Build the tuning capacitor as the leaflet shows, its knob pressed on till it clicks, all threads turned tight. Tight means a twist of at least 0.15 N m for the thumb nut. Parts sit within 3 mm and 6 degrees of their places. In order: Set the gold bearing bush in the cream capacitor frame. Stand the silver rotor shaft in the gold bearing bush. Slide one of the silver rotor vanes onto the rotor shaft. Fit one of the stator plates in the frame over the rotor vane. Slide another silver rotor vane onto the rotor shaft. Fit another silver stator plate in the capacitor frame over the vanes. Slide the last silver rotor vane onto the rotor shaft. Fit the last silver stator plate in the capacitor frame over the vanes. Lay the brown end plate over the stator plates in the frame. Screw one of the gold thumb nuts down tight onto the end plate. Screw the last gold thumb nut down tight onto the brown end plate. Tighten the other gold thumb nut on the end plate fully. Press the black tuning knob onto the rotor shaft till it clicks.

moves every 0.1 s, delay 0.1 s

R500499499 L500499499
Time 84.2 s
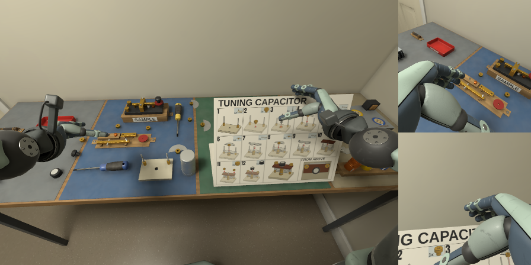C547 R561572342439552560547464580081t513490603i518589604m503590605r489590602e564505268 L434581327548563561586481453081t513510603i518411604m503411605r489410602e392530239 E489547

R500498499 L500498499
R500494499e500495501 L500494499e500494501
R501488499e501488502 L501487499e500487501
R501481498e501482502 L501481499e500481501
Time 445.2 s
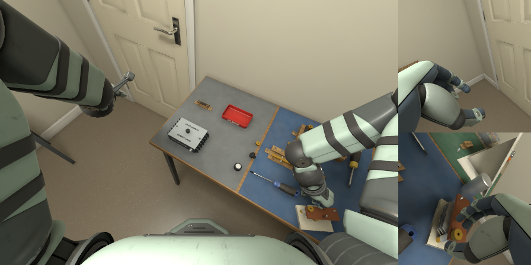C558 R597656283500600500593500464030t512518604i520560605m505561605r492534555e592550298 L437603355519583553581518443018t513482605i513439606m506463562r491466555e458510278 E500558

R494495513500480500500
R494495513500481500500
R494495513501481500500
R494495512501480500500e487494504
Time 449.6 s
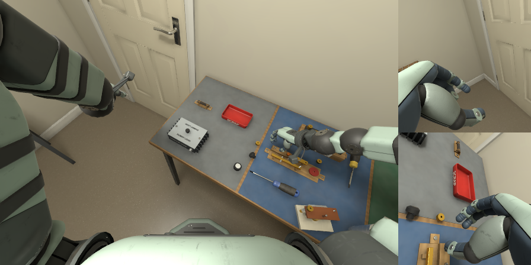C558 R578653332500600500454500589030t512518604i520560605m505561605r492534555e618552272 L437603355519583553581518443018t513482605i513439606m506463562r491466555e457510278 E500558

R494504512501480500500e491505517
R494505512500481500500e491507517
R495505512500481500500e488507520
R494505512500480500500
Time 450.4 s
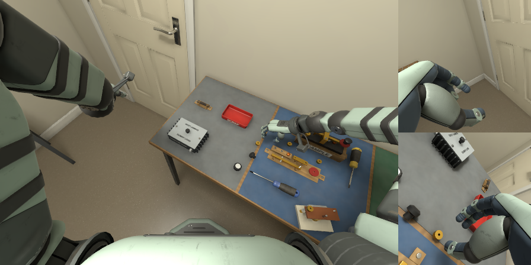C558 R574659342500600500413500549030t512518604i520560605m505561605r492534555e607558288 L437603355519583553581518443018t513482605i513439606m506463562r491466555e457510278 E500558

R496509508501481500500
R496510508501480500500
R496512506500480499500
R497513505500481499500
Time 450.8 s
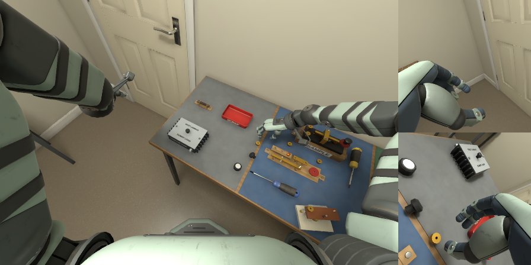C558 R573663346500600500403500523030t512518604i520560605m505561605r492534555e600564295 L437603355519583553581518443018t513482605i513439606m506463562r491466555e457510278 E500558

R498515502500485500500
R498516500500489500500
R499510499500494500500
R499503499
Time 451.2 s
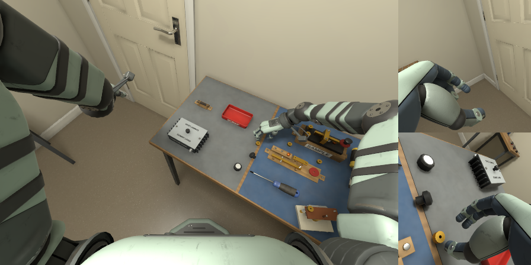C558 R572670347500600500400500503030t512518604i520560605m505561605r492534555e596572299 L437603354519583553581518443018t513482605i513439606m506463562r491466555e457510278 E500558

hold
R499499498
R499500499
R498508500
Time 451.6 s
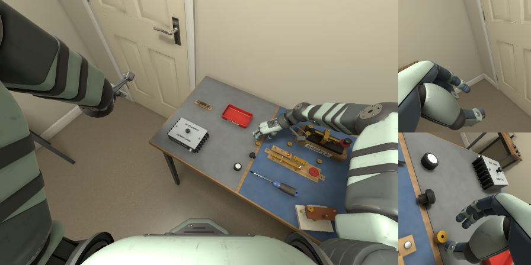C558 R573670347500600500400500503030t512518604i520560605m505561605r492534555e596572299 L437603354519583553581518443018t513482605i513439606m506463562r491466555e457510278 E500558

R496516501
R496521500
R495521501
R497518499
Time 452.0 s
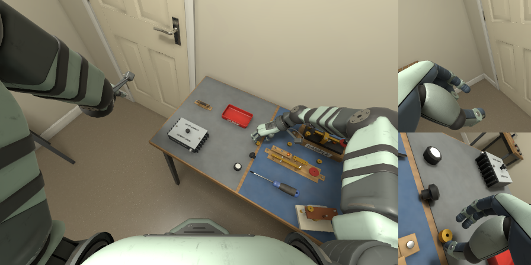C558 R572677348500600500400500503030t512518604i520560605m505561605r492534555e593580299 L437603354519583553581518443018t513482605i513439606m506463562r491466555e457510278 E500558

R498514499
R499508499
hold
hold
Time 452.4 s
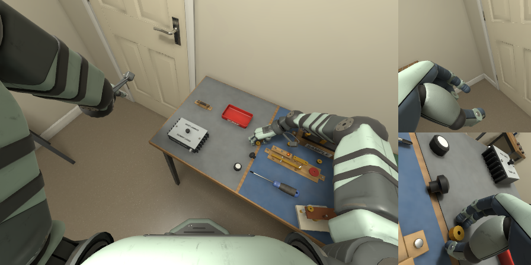C558 R571683348500600500400500503030t512518604i520560605m505561605r492534555e592585299 L437603354519583553581518443018t513482605i513439606m506463562r491466555e457510278 E500558

hold
hold
hold
R499498499
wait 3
Rt500503500i500497500m500497500
Rt500504500i500496500m500495500
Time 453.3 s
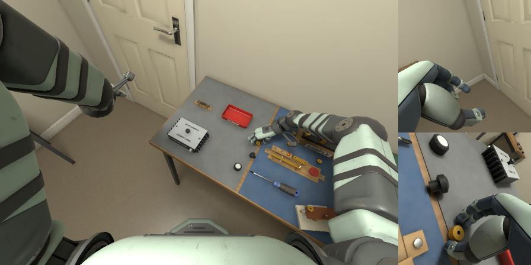C558 R571682348500600500400500503029t512519604i520560605m505560605r492534555e592585299 L437603354519583553581518443018t513482605i513439606m506463562r491466555e457510278 E500558

Ri500496500
Rt500504500i500496500m500495500
Ri500496500m500495500
Rt500503500i500496500m501495500
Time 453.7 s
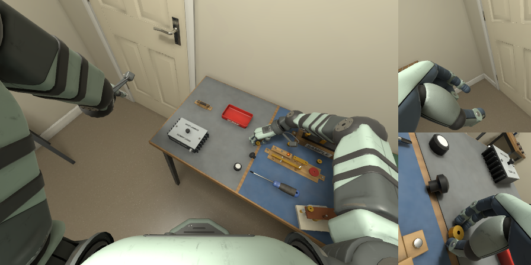C558 R571682348500600500400500503019t512523604i520555605m505554605r492534555e592585299 L437603354519583553581518443018t513482605i513439606m506463562r491466555e457510278 E500558

Rt500503500i500495500m501495500
Rt500503500i500495500m500495500
Rt500499500i500495500m500500499
Rt501504499i500499499m500498499
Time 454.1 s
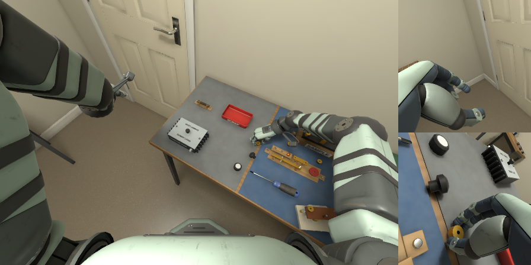C558 R571682348500600500400500503015t512523605i520550606m505551606r492534555e592585300 L437603354519583553581518443018t513482605i513439606m506463562r491466555e457510278 E500558

R500499499t501510498i499498499m500496498r500500498
Rt501512497
Rt501510497i499496498r500500497
Rt501510497i499494498m499494498
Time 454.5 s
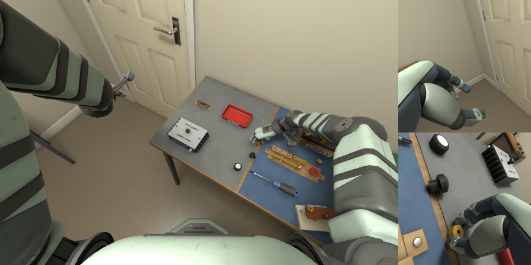C558 R571682348500600500400500503013t513526604i520551605m506551605r492534553e592585299 L437603354519583553581518443018t513482605i513439606m506463562r491466555e457510278 E500558

Rr500500498
Rr500500498
hold
R499495499r500500498
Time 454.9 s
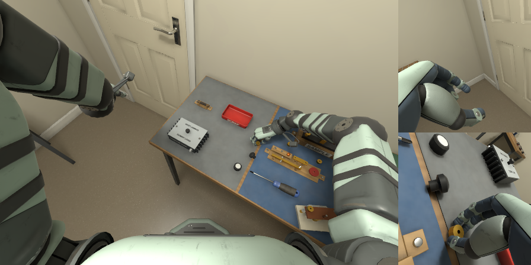C558 R571682348500600500400500503012t513526604i520551605m505550605r492534551e592585299 L437603354519583553581518443018t513482605i513439606m506463562r491466555e457510278 E500558

R499489499
R499482499t500510497r500500498
R499476498
R499479498
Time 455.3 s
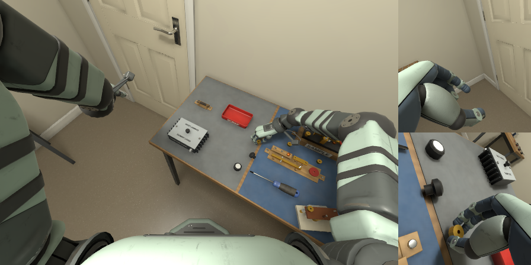C558 R571676348500600500400500503012t513526604i520551605m505550605r492534549e593578300 L437603354519583553581518443018t513482605i513439606m506463562r491466555e457510278 E500558

R499488498r500501499
hold
Rr500501499
Rt501511497r500501499
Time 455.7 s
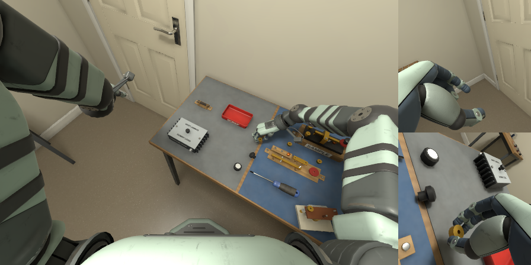C558 R571674348500600500400500503012t512526604i520550605m505550605r492535548e594575300 L437603355519583553581518443018t513482605i513439606m506463562r491466555e457510278 E500558

Ri499494498
R500498497
R506491489496500500500t501512497
R514483479491500500500
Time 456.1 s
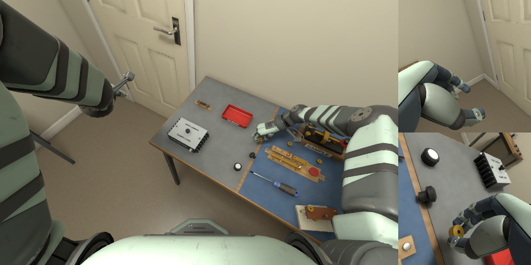C558 R572673346500600498400500503012t512526604i520550605m505550605r492536547e595574299 L437603354519583553581518443018t513482605i513439606m506463562r491466555e457510278 E500558

R521477469488501500500i498493498m500494498
R524474462487501500500
R526473460488501500500
R527474459490501500500t501513496m500493497
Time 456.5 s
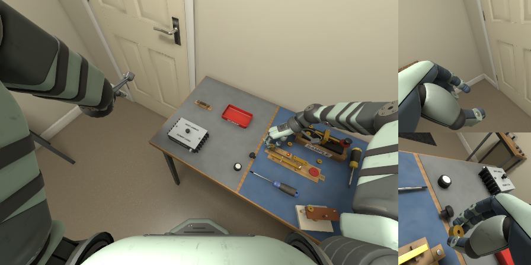C558 R582663332500598481400500504012t512526604i520550605m505550606r492536547e601563294 L437603354519583553581518443018t513482605i513439606m506463562r491466555e457510278 E500558

R527475458492501500500e518474480
R527477458494500500500e517475478
R527480456496500500500m500494497
R528483455
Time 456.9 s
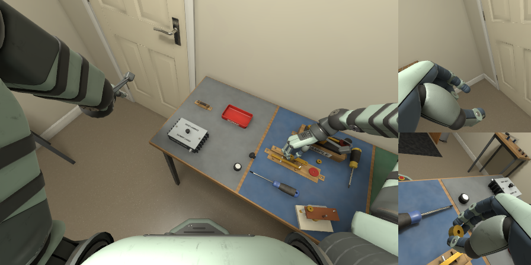C558 R593654315499596473400501505012t512526604i520550605m505549606r492536547e608552285 L437603355519583553581518443018t513482605i513439606m506463562r491466555e457510278 E500558

R529485454501501500500
R529489453503501500500
R529493452505501499500
R530495452506500499500
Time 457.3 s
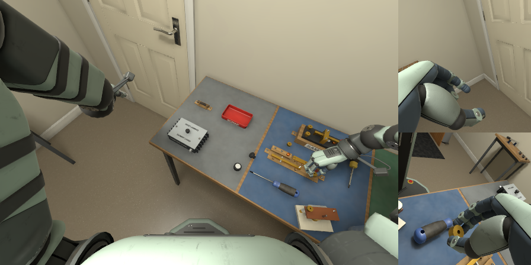C558 R606649296499597477400500506012t512526604i520550605m505549605r492536547e613543274 L437603355519583553581518443018t513482605i513439606m506463562r491466555e457510279 E500558

R530499452509500499500
R529505453511500499500
R525514458512501498500
R521522465512501498500
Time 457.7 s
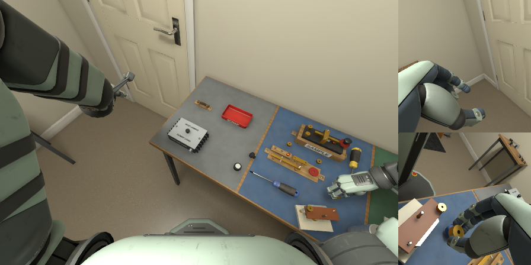C558 R618652278500600492400501507012t512526604i520550605m505549605r492536547e618541263 L437603355519583553581518443018t513482605i513439606m506463562r491466555e457510279 E500558

R512526478509500499500e515521483
R504525491505500499500t500513495
R500515498
R499505499
